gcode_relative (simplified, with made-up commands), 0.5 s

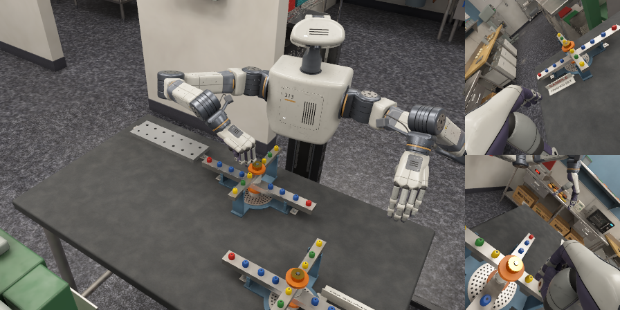R 528 -53 162, 2 17 -99, 8 98 17, 0, tips 21 44 81, 17 48 125, 6 43 74, -10 40 66, -22 38 60. L 557 383 211, 0 0 -100, -100 0 0, 96, tips 15 12 123, 21 -106 124, 4 -106 125, -13 -107 122, -28 -104 102. Base. Camera 1465 308 971, -73 -32 -61, -41 91 2

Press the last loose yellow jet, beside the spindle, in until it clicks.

T1 G91 G1 X0.7 Y3.5 Z-21.7
